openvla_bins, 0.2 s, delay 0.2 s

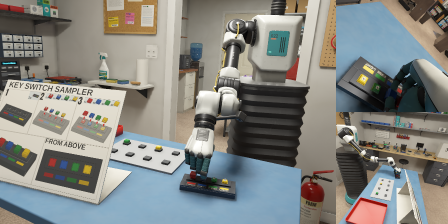R 101 186 750, -5 97 23, -26 21 -94, 6, tips 18 31 107, 19 60 109, 7 45 63, -10 43 56, -22 42 51. Base. Camera 1234, 4 -97 -23

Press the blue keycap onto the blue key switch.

128 130 129 128 128 128 0 128 128 128 128 128 128 128 128 128 128 128 128 128 128 128 128 128 128
